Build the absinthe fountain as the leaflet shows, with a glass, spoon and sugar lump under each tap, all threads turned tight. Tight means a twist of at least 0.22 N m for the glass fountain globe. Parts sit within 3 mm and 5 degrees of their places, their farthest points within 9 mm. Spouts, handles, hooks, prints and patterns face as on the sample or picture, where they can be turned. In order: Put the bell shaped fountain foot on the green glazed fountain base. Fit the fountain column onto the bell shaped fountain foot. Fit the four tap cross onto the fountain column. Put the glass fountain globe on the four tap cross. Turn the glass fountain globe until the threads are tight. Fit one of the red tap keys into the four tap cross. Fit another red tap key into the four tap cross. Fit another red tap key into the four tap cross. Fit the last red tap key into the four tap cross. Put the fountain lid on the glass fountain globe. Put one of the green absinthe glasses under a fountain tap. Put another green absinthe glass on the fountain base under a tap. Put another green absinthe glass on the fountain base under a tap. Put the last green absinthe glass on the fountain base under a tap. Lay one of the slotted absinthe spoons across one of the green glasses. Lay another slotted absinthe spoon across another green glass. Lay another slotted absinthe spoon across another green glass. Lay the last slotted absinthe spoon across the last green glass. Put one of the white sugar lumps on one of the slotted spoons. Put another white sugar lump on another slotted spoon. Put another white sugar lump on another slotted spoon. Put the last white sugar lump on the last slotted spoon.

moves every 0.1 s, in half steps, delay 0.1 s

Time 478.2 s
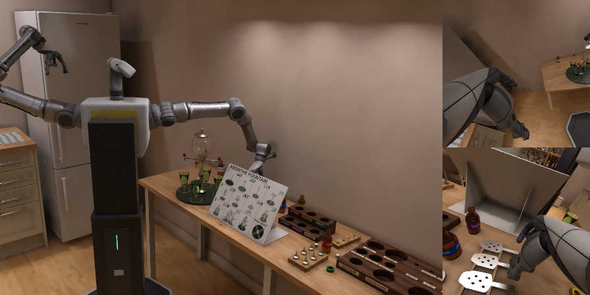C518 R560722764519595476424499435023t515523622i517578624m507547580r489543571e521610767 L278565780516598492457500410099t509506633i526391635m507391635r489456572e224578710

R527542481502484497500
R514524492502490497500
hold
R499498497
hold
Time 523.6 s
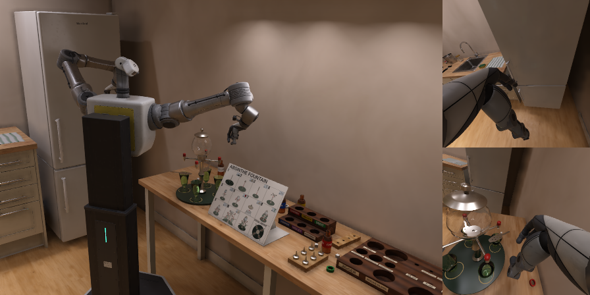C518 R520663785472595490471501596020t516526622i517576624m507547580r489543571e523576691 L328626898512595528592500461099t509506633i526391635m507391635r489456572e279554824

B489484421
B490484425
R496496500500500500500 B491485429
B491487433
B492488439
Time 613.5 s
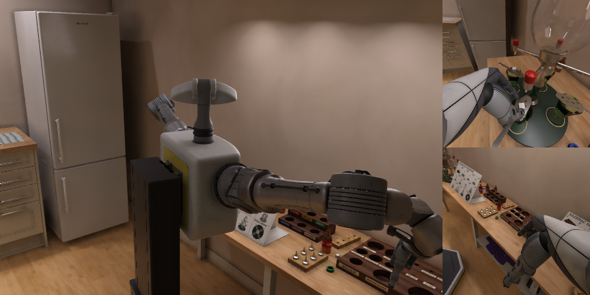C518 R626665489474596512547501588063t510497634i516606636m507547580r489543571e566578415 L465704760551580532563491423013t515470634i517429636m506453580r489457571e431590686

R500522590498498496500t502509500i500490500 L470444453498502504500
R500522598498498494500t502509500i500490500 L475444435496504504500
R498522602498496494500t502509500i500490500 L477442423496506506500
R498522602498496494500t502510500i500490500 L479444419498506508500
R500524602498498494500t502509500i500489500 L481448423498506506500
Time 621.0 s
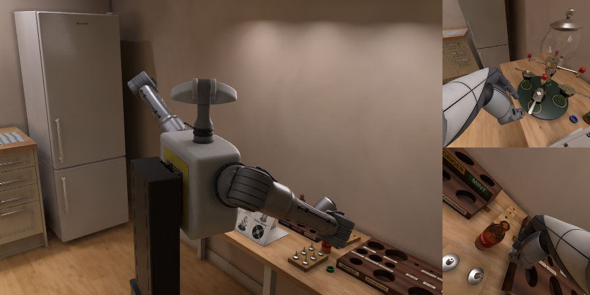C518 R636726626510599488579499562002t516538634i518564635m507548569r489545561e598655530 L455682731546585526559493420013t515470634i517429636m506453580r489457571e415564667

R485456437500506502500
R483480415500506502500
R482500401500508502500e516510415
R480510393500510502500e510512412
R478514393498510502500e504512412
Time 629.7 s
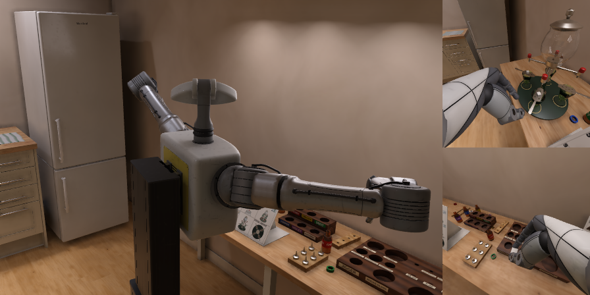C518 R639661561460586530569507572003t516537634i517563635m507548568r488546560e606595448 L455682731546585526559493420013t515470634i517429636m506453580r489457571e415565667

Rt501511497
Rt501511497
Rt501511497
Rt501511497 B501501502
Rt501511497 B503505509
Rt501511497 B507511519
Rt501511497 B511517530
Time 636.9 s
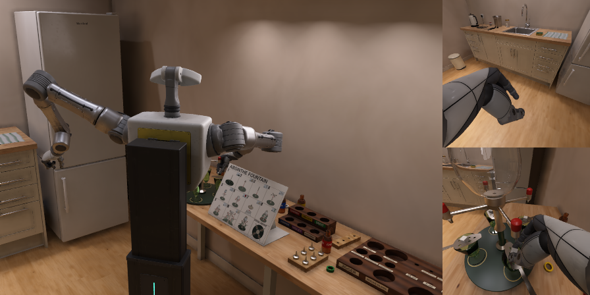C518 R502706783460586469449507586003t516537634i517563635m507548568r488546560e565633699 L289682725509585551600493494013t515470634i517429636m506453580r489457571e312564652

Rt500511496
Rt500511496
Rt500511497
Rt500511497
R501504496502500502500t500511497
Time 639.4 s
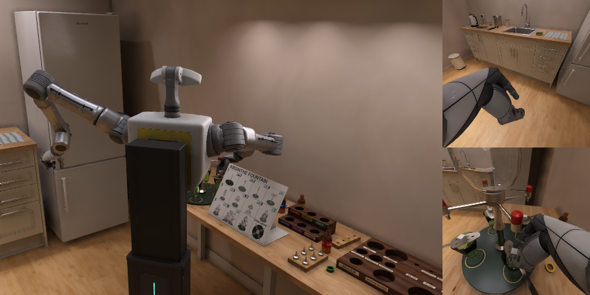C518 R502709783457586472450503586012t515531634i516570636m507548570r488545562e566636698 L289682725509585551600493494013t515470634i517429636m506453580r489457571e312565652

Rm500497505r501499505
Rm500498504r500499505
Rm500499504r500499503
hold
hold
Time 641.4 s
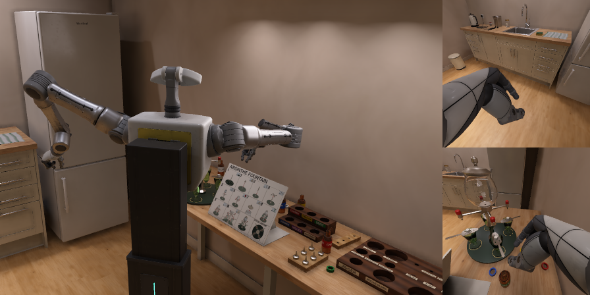C518 R539683777457586472450503586013t515530634i516572636m507547580r489543571e585622685 L289682725509585551600493494013t515470634i517429636m506453580r489457571e312565652

hold
hold
hold
hold
hold
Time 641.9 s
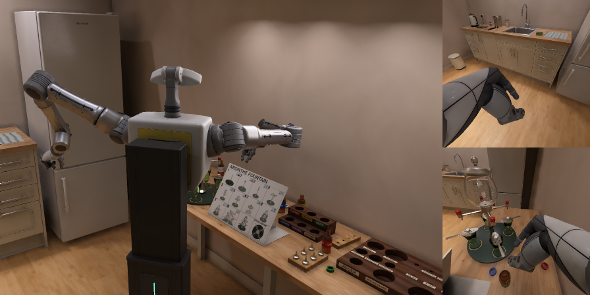C518 R539683777457586472450503586013t515530634i516572636m507547580r489543571e585622685 L289682725509585551600493494013t515470634i517429636m506453580r489457571e312565652

hold
hold
hold
hold
hold
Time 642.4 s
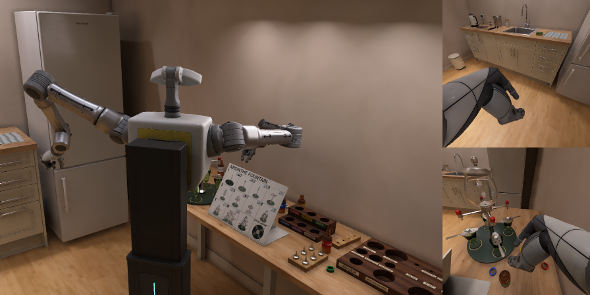C518 R539683777457586472450503586013t515530634i516572636m507547580r489543571e585622685 L289682725509585551600493494013t515470634i517429636m506453580r489457571e312565652

done
